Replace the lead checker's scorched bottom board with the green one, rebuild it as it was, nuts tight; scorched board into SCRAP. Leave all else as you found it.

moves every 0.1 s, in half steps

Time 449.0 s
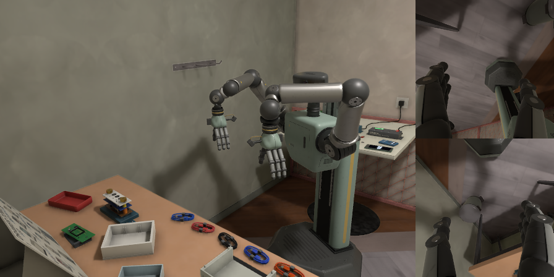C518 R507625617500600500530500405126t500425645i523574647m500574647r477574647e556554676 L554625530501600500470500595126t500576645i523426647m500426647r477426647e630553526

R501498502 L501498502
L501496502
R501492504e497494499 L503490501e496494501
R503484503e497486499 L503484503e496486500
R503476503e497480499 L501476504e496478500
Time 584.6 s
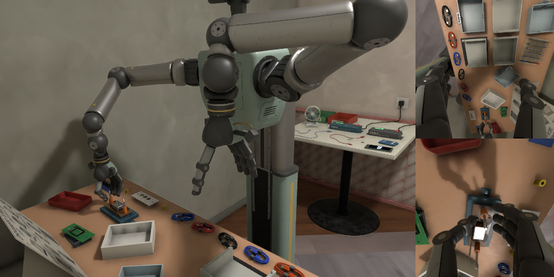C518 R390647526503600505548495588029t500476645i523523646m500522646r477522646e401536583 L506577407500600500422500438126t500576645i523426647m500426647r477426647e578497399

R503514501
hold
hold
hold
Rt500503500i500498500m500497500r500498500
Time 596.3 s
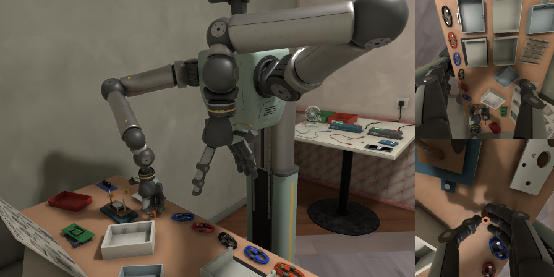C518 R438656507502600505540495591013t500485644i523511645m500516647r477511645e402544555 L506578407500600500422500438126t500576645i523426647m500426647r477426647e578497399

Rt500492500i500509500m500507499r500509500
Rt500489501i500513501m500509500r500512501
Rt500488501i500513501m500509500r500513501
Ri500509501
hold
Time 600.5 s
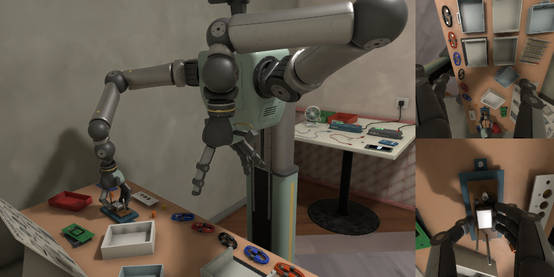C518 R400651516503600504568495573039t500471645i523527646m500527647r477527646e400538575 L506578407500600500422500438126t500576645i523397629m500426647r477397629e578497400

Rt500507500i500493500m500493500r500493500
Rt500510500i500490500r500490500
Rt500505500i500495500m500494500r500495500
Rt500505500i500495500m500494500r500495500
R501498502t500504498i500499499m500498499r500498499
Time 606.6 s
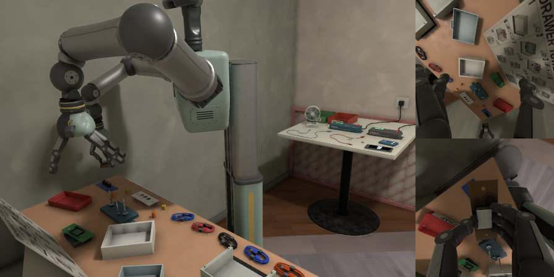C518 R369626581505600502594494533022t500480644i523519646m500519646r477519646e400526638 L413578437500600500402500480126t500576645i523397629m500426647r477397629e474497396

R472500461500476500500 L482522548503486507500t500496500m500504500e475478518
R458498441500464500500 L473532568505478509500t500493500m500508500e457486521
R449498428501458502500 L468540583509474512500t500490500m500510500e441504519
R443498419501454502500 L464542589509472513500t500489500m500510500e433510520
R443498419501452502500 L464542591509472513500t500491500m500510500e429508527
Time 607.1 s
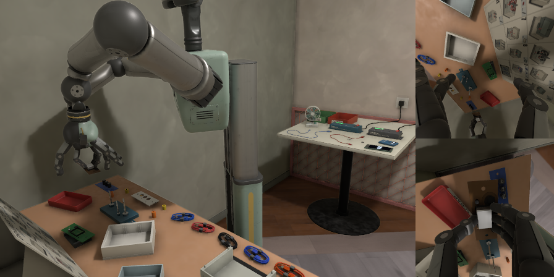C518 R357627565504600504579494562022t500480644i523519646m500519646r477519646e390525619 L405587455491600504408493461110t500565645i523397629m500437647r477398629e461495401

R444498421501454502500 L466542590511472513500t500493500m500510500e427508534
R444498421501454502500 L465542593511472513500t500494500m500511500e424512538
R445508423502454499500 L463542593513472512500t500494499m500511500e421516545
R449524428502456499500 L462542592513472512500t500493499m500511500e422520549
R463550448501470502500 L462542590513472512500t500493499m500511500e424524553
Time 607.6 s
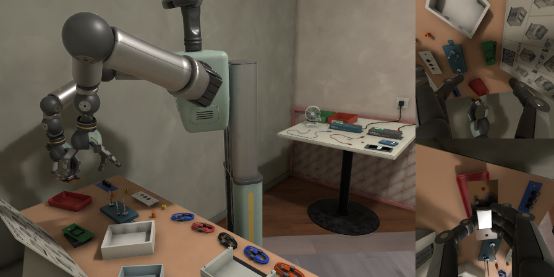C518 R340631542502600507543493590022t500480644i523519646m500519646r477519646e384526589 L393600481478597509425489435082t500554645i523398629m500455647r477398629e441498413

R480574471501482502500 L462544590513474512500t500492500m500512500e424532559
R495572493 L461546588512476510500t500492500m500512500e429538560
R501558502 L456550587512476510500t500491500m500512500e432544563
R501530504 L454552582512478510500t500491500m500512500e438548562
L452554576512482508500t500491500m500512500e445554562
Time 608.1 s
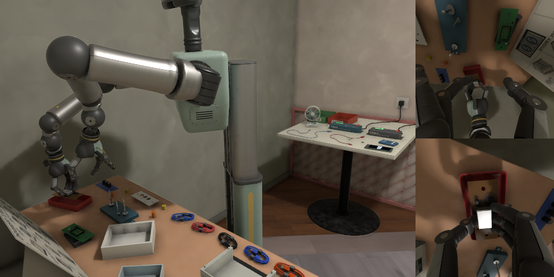C518 R338645540502600508538492592022t500480644i523519646m500519646r477519646e385538579 L382613502468594513440491420057t500545645i523398629m500470647r477398629e421507431

L450558571511484506500t500491500m500512500e452558559
L449562567511484506500t500490500m500512500e458562559
L445564564511486506500t500489500m500506500
L444564560508488505500t500488500m500506500
L442566561508488505500t500488500
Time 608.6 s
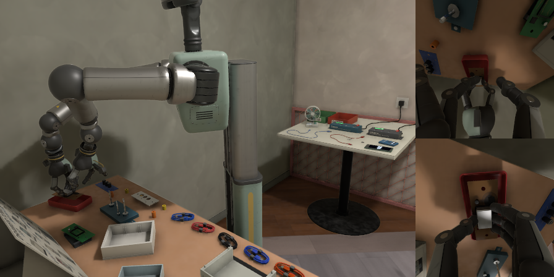C518 R338645540501600507539493592022t500480644i523519646m500519646r477519646e385537580 L365632523461590517454497411027t500529645i523398629m500485647r477398629e410524447

L446562559508488505500t500487500
L454552548507490506500t500487500
L466538534506492504500t500495499m500508497e493540543
L483520517t500486494i500503503m500523488r500503503
Lt500497500i500500499m500499500r500500499
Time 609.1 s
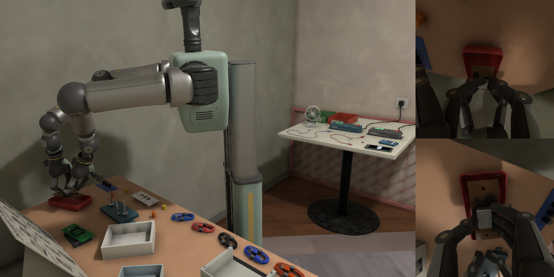C518 R338645540501600507539493592022t500480644i523519646m500519646r477519646e385537580 L356642533457589518461500408004t500516644i523398630m500495644r477398630e407536460

L501498497t500496499i500500499m500501500r500500499
Lt500501502i500498498m500488505r500498498
hold
R504502500 L500502500m500494502
R510514503498498501500 L493516505
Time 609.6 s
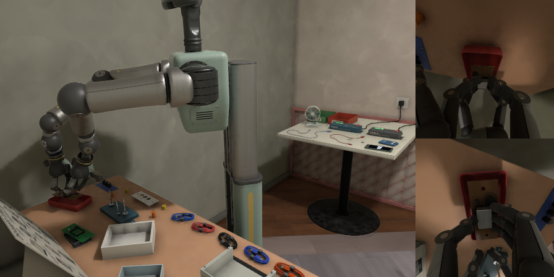C518 R338646540501600507539493592022t500480644i523519646m500519646r477519646e385538580 L355643533457588519461500408009t500515645i523397629m500488646r477397629e407537460

R514530503497498499500 L487532509
R510540503 L479542512
R504542500 L477548513501498502500
R504532500 L482548509
R504518499 L488546509
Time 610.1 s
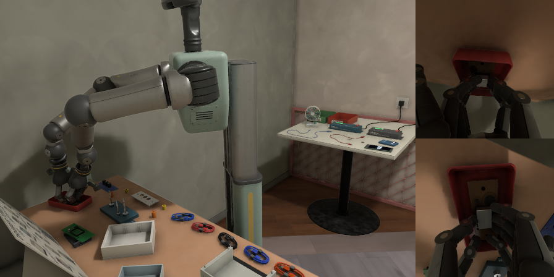C518 R340656540502600506538493592022t500480644i523519646m500519646r477519646e386544579 L350656536457588518461500408010t500515645i523397629m500487646r477397629e407546466

R502506499 L495532504e502524523
R504500500 L503522501
L500516500
R504500499500500500500 L502520499m500498501
R504500499
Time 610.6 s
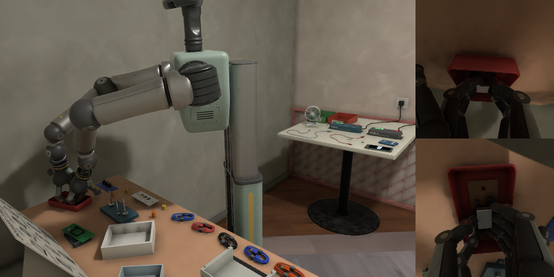C518 R340656540501600506538494592022t500480644i523519646m500520646r477519646e386545579 L349660537456588519461500408006t500513644i523397629m500490645r477397629e408550469

Lt500502501
Lm500496502
Lt500503502m500495503
hold
R504496499 L503518497m500494503
R504490499 Lt500504502
R504486499 Lm500493504
R504484499 Lt500505502
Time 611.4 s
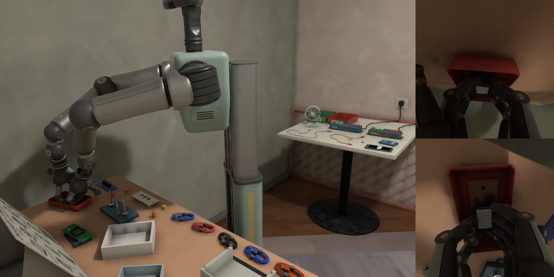C518 R340655540501600506538494592022t500480645i523519646m500519646r477519646e386544579 L349660537456588519461500408006t500513644i523397629m500489645r477397629e408550469

R504482499 Lm500492504
R504480499
R503480497 Lt500506502
R506482498 Lm500491505
R504488499 Lt500506503m500490505
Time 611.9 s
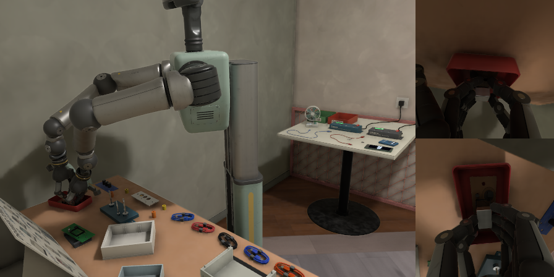C518 R341651540502600506538494592022t500480645i523519646m500519646r477519646e385541580 L349660537456588519462501408006t500514644i523397629m500490645r477397629e408550469

Lm500488505
hold
Lm500487505
Lm500487505
hold
Lm500487505
R500500500 Lt500505501
hold
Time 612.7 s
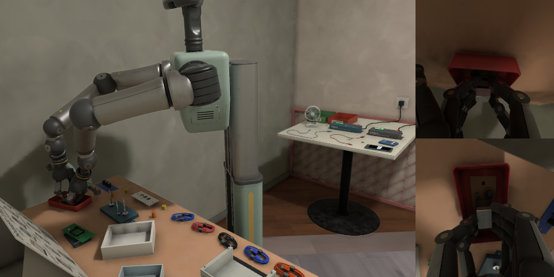C518 R341651540502600506538494592022t500480645i523519646m500519646r477519646e385541580 L349659537455587519462501408010t500515646i523397629m500487646r477397629e408550469

hold
hold
Lt500503501
Lm500487505
Lt500502501
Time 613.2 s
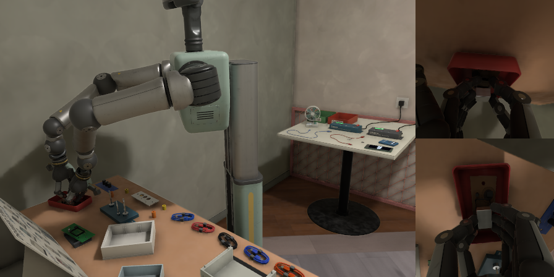C518 R341651540502600506538494592022t500480645i523519646m500519646r477519646e385541580 L349659537455587520461501408012t500517646i523397629m500487646r477397629e408550469

Lt500501500
hold
hold
R501482502 L510496492t500503500m500485505
R501464502 L517470489t500505500m500483504
R500450500 L537444486m500485502
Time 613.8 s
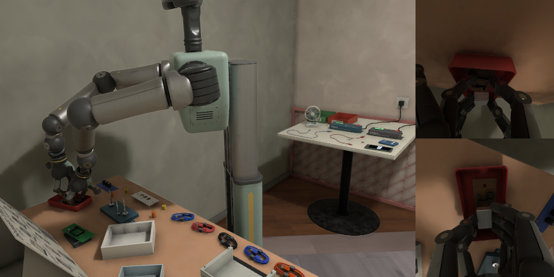C518 R340648540502600506538494592022t500480645i523519646m500519646r477519646e385538582 L350658536457588519461501408021t500517645i523397629m500479650r477397629e408548467

R504440500 L562426476t500501500m500502498e498438449
R508424505500506500500 L574422469m500510496
R507416519500514500500 L573424466497502499500t500498499m500511496
R507432547501534502500 L567428457495504498500m500507498
R509456574501554502500 L561432447492508497500
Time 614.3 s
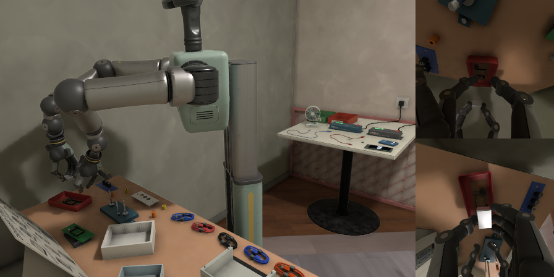C518 R341630543501600506545494589022t500480645i523519646m500519646r477519646e384526592 L366639529457588518460500408021t500519645i523397629m500481647r477397629e409532452

R513480589501564502500 L552440435489516494500e522438440
R512492594501566502500 L545442423486520492500e529436435
R512498575501554502500e511500558 L541446418486522492500e535440435
R511500556503542501500e509488535 L542448413484524491500
R508498527502522499500e504488509 L542450413486524491500
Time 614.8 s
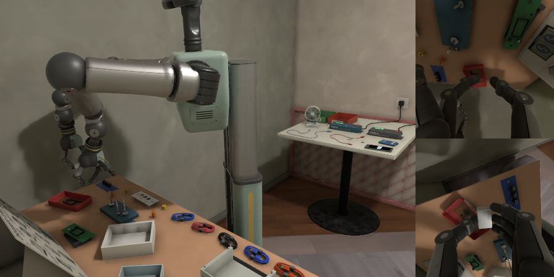C518 R344626566503600505586495550022t500480645i523519646m500519646r477519646e388525612 L380622507465593515443492418018t500518645i523397629m500483647r477397629e417515435

R504498509 L542446413486524491500
L540448414486524491500
L541450416488524490500
L541448416488524490500
L541448418488524490500e568466448
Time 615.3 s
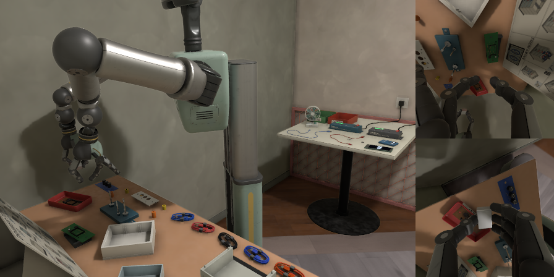C518 R344626567504600505588494547022t500480645i523519646m500519646r477519646e388524612 L389609486475596511427489433018t500518645i523397629m500483647r477397629e434503416

L539448417488526490500e570466454
R502498499501500502500 L539448417488526490500e572472458
L541448416489524489500e572480459
L541448416489524489500
L539446417491526488500
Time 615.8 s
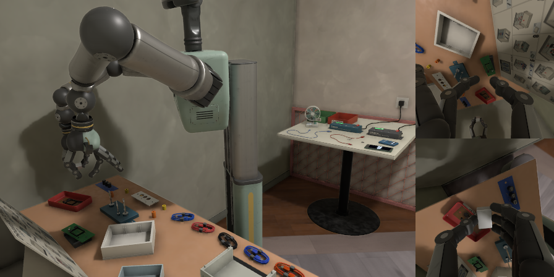C518 R344626567503600506588495547022t500480645i523519646m500519646r477519646e388524612 L401594461487599506411491455018t500518645i523397629m500483647r477397629e455497403

L539448418491526488500
L541448416491524488500
L539448418491524488500e553494486
Ri500488495m500490497 L532456432492520490500e538490494
L524468450495516491500
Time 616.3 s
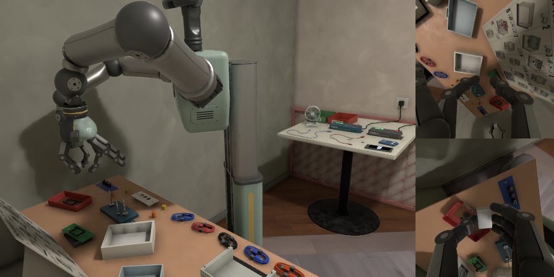C518 R344626567503600506588495547022t500480645i523519646m500519646r477519646e388524612 L412581440497600502403498477018t500518645i523397629m500483647r477397629e473496397

L513480473
L505492492497502497500
hold
hold
hold
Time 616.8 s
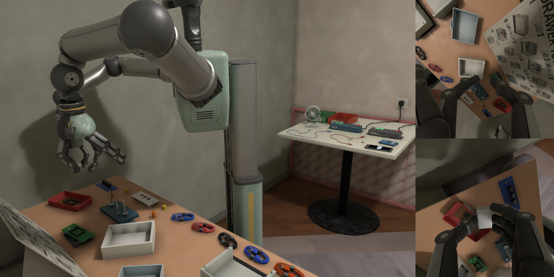C518 R344626567503600506588495547022t500480645i523519646m500519646r477519646e388524612 L413578436500600500402500481018t500518645i523397629m500483647r477397629e474496396

hold
R503496503
hold
R503498503
hold
R503498501 L502498499
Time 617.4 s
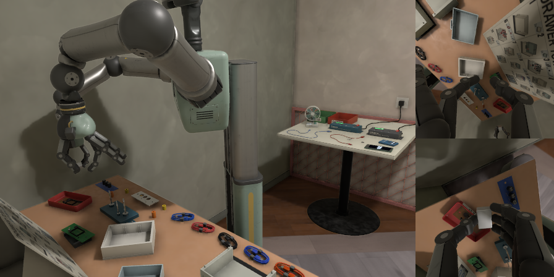C518 R344626567503600506588495547022t500480645i523519646m500519646r477519646e388524612 L413578436500600500402500481018t500518645i523397629m500483647r477397629e474496397

hold
B498501503
B493503514
B485506529
L508498499 B477509544
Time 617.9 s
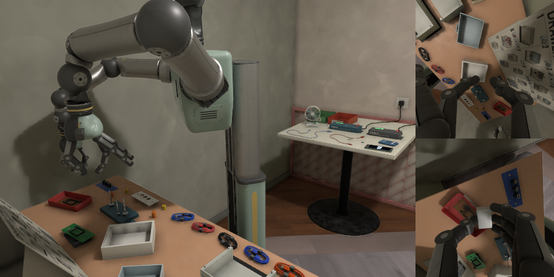C518 R346627558503600506585494552022t500480645i523519646m500519646r477519646e388524607 L423578430501600500403500475018t500518645i523397629m500483647r477397629e484496395

B470512555
B466514565
B463514570
B462514572
B463514569
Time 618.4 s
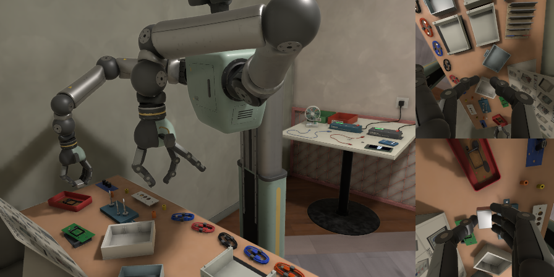C518 R367626515501600507569495572022t500480645i523519646m500519646r477519646e393523576 L473579411500600500413500451018t500518645i523397629m500483647r477397629e537496393

B467513564
B472510554
B478508542
B485506529
B494503514
